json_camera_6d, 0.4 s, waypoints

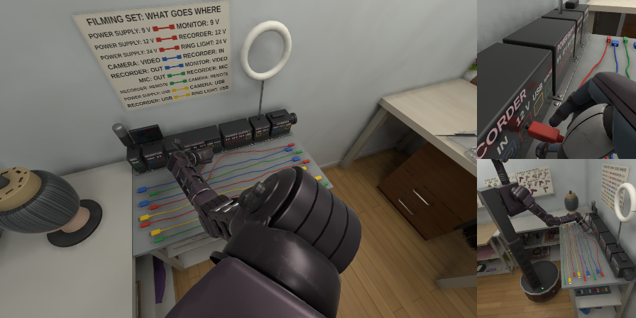R -151 -27 836, -18 -1 98, 95 -26 17, 10, tips 12 23 104, 13 56 106, 5 36 61, -9 34 53, -19 34 48. Base. Head -59 52. Camera 697, 0 -61 -79
{"arm": {"position": [-0.151, -0.027, 0.836], "rotation": [-0.254, -0.965, -0.059, 0.951, -0.261, 0.168], "gripper": 0.010, "thumb": [0.012, 0.023, 0.104], "index": [0.013, 0.056, 0.106], "middle": [0.005, 0.036, 0.061], "ring": [-0.009, 0.034, 0.053], "little": [-0.019, 0.034, 0.048]}, "base": [0.000, 0.000, 0.000], "head": [-1.038, 0.908]}

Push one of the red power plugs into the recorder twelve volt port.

{"arm": {"position": [-0.150, -0.025, 0.834], "rotation": [-0.255, -0.965, -0.059, 0.951, -0.261, 0.167], "gripper": 0.009, "thumb": [0.012, 0.026, 0.105], "index": [0.013, 0.052, 0.106], "middle": [0.005, 0.037, 0.062], "ring": [-0.009, 0.034, 0.055], "little": [-0.018, 0.033, 0.050]}, "base": [0.000, 0.000, 0.000], "head": [-1.037, 0.908]}
